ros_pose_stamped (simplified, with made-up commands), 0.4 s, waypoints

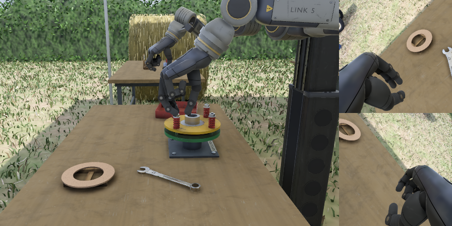R 425 -162 257, 2 0 -100, 94 34 2, 14, tips 17 26 106, 18 67 108, 6 43 74, -10 40 66, -22 39 60. L 375 372 252, 0 0 -100, -98 18 0, 11, tips 15 -29 124, 21 -56 126, 4 -56 125, -10 -37 59, -21 -37 54. Base. Camera 412 994 424, -2 -96 -28, -100 2 -1
right_pose: {position: {x: 0.4249, y: -0.1617, z: 0.2572}, orientation: {x: 0.575, y: 0.818, z: 0.006, w: 0.008}}
right_gripper: {position: 0.0139}
right_thumb: {thumb_x: 0.0170, thumb_y: 0.0264, thumb_z: 0.1064}
right_index: {index_x: 0.0176, index_y: 0.0673, index_z: 0.1077}
right_middle: {middle_x: 0.0062, middle_y: 0.0433, middle_z: 0.0740}
right_ring: {ring_x: -0.0099, ring_y: 0.0402, ring_z: 0.0662}
right_little: {little_x: -0.0216, little_y: 0.0391, little_z: 0.0600}
left_pose: {position: {x: 0.3746, y: 0.3717, z: 0.2521}, orientation: {x: -0.639, y: 0.770, z: 0.001, w: 0.001}}
left_gripper: {position: 0.0115}
left_thumb: {thumb_x: 0.0152, thumb_y: -0.0292, thumb_z: 0.1243}
left_index: {index_x: 0.0212, index_y: -0.0557, index_z: 0.1256}
left_middle: {middle_x: 0.0043, middle_y: -0.0558, middle_z: 0.1253}
left_ring: {ring_x: -0.0098, ring_y: -0.0372, ring_z: 0.0590}
left_little: {little_x: -0.0212, little_y: -0.0373, little_z: 0.0545}
base: {forward: 0.0000, left: 0.0000, turn_left: 0.000}

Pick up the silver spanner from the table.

right_pose: {position: {x: 0.4202, y: -0.0132, z: 0.2361}, orientation: {x: 0.477, y: 0.879, z: 0.016, w: 0.013}}
right_gripper: {position: 0.0141}
right_thumb: {thumb_x: 0.0171, thumb_y: 0.0261, thumb_z: 0.1066}
right_index: {index_x: 0.0176, index_y: 0.0674, index_z: 0.1077}
right_middle: {middle_x: 0.0059, middle_y: 0.0434, middle_z: 0.0732}
right_ring: {ring_x: -0.0100, ring_y: 0.0404, ring_z: 0.0655}
right_little: {little_x: -0.0211, little_y: 0.0392, little_z: 0.0594}
left_pose: {position: {x: 0.3059, y: 0.4979, z: 0.2611}, orientation: {x: -0.642, y: 0.767, z: 0.000, w: 0.000}}
left_gripper: {position: 0.0118}
left_thumb: {thumb_x: 0.0158, thumb_y: -0.0290, thumb_z: 0.1242}
left_middle: {middle_x: 0.0043, middle_y: -0.0556, middle_z: 0.1252}
left_ring: {ring_x: -0.0101, ring_y: -0.0367, ring_z: 0.0596}
left_little: {little_x: -0.0206, little_y: -0.0371, little_z: 0.0548}
base: {forward: 0.0002, left: 0.0001, turn_left: 0.000}
